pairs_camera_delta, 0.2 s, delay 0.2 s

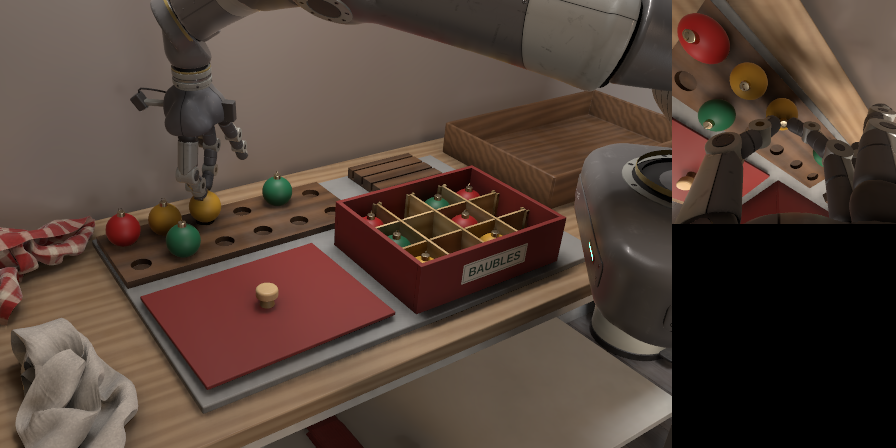R -221 -70 1185, -2 83 56, 22 -55 81, 8, tips 0 -17 176, 30 114 166, 0 14 178, -30 110 169. Base. Camera 628, 3 -87 -49

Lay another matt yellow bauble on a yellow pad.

position x=+41 y=-44 z=-25 grip=-8 thumb thumb_x=+0 thumb_y=+3 thumb_z=-1 index index_x=+0 index_y=+2 index_z=-2 middle middle_x=+0 middle_y=-5 middle_z=-1 ring ring_x=+0 ring_y=-1 ring_z=+0 | base forward=+0 left=+0 turn_left=+0.0
